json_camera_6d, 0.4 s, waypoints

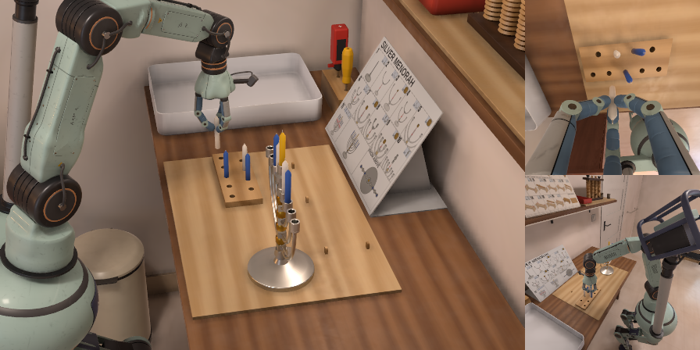R -111 -121 2117, 1 84 55, -41 50 -76, 7, tips 0 -12 146, 10 5 146, -9 6 146. Base. Camera 1201, 0 -84 -54
{"arm": {"position": [-0.111, -0.121, 2.117], "rotation": [0.914, 0.216, -0.343, -0.405, 0.504, -0.763], "gripper": 0.007, "thumb": [0.000, -0.012, 0.146], "index": [0.010, 0.005, 0.146], "middle": [-0.009, 0.006, 0.146]}, "base": [0.000, 0.000, 0.000]}

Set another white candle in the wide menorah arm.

{"arm": {"position": [-0.109, -0.121, 1.970], "rotation": [0.867, 0.270, -0.419, -0.499, 0.468, -0.729], "gripper": 0.000, "thumb": [0.000, -0.003, 0.141], "index": [-0.002, -0.002, 0.138], "middle": [0.003, -0.001, 0.139]}, "base": [0.000, 0.000, 0.000]}
